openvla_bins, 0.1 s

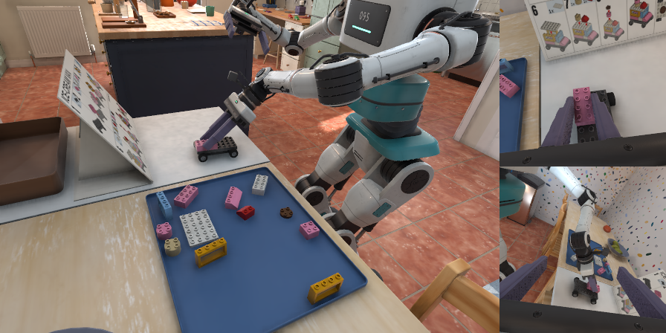R -1 -426 968, 15 80 -59, -85 -20 -49, 128. L -133 -75 871, -72 67 17, -33 -55 77, 31. Camera 1233, 5 -82 -57

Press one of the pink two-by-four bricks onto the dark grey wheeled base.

128 128 128 128 128 128 255 128 127 127 128 128 128 91
